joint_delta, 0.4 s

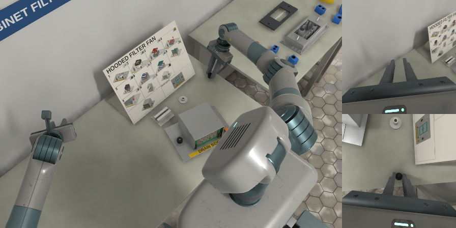R joints 34 52 -27 55 -108 82 -92, 583 -609 28, 6 24 -97, 98 -22 0, 24. L joints 52 39 -51 117 -138 73 34, 697 126 305, 65 -35 -67, -48 -88 0, 30. Torso joints 922. Camera 16 247 1273, 37 -37 -85, -72 -70 -1

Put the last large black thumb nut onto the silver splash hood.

R312599570820544485714491 L500500500500500500500500
